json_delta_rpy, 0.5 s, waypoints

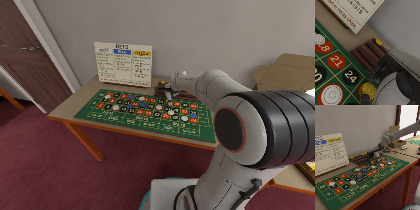R 635 68 18, 1 0 -100, 100 4 1, 18, tips 24 39 154, 24 94 156, 9 63 93, -14 59 83, -30 58 75. Base. Camera 24 155 565, 73 -1 -69, -2 -100 0

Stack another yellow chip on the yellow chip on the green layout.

{"arm": {"position": {"x": 0.3, "y": -0.2, "z": -3.5}, "rotation": {"roll": 0.0, "pitch": 0.3, "yaw": 0.0}, "grip": 0.12, "thumb": {"thumb_x": -1.0, "thumb_y": 0.0, "thumb_z": 0.0}, "index": {"index_x": 0.0, "index_y": -1.0, "index_z": 0.0}, "middle": {"middle_x": 0.0, "middle_y": 0.0, "middle_z": -0.1}, "ring": {"ring_x": -0.3, "ring_y": 0.5, "ring_z": -0.3}, "little": {"little_x": 0.0, "little_y": 0.0, "little_z": 1.0}}, "base": {"forward": -0.1, "left": -0.1, "turn_left": 0.0}}
